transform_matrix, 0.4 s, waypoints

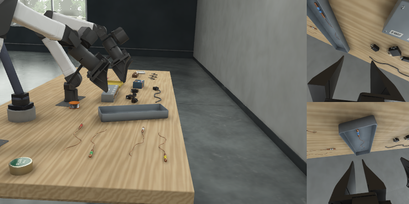R 309 87 126, 66 35 -66, -45 89 1, 24. L 310 320 121, 63 -14 -76, -13 95 -29, 75. Camera 684 -945 377, -17 95 -26, 98 18 4
right matrix: -0.595 -0.452 0.664 0.309 -0.289 0.892 0.348 0.087 -0.750 0.015 -0.662 0.126; gripper: 0.024
left matrix: -0.767 -0.130 0.629 0.310 -0.279 0.950 -0.144 0.320 -0.579 -0.285 -0.764 0.121; gripper: 0.075

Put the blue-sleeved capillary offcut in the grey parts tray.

right matrix: -0.604 -0.450 0.658 0.305 -0.305 0.893 0.331 0.080 -0.736 -0.001 -0.677 0.123
left matrix: -0.767 -0.130 0.629 0.310 -0.278 0.950 -0.144 0.320 -0.579 -0.285 -0.764 0.121
